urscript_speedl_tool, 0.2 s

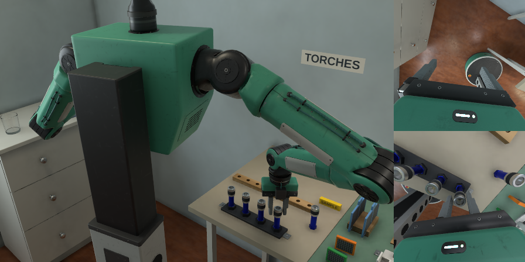R 241 791 991, 0 100 0, 100 0 -6, 35. L -390 668 1564, 0 100 0, 89 0 -45, 110. Base. Camera 1661, -2 44 90, 100 4 0

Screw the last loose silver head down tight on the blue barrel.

speedl(in_tool([-0.002, 0.002, -0.001, 0.01, 0.00, -2.23]), a=5) # right
rq_move(175) # right
speedl(in_tool([0.000, 0.000, 0.000, 0.00, 0.00, 0.00]), a=5) # left
rq_move(0) # left
set_base([0.000, 0.000, 0.00])
